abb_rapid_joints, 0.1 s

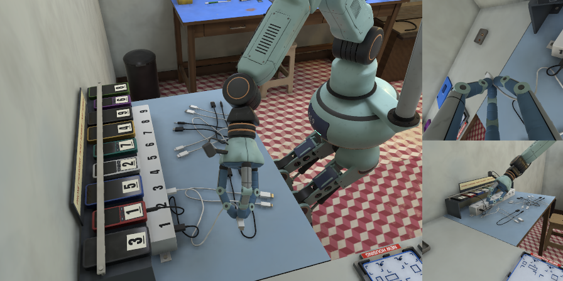R joints -31 32 90 76 30 60, 507 470 136, 23 76 -61, 3 -63 -78, 3, tips 0 -9 146, 10 4 148, -8 4 147. Torso joints 203. Base. Camera 659 833 672, -18 -73 -66, -97 24 0
MoveAbsJ [-30.8,32.1,89.5,76.2,29.9,60.2], vmax, fine, tool0;
g_MoveTo 3.3;
Set_thumb [0.0,-8.9,146.2];
Set_index [10.4,4.4,147.7];
Set_middle [-7.9,3.5,147.2];
Set_torso [203.3];
Set_base [0.0,0.0,0.0];

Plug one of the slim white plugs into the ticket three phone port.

MoveAbsJ [-35.0,30.9,91.0,85.8,12.7,63.3], vmax, fine, tool0;
g_MoveTo 0.3;
Set_thumb [0.0,-8.2,145.9];
Set_index [8.4,4.5,147.2];
Set_middle [-5.7,3.0,146.2];
Set_base [0.1,0.1,0.0];
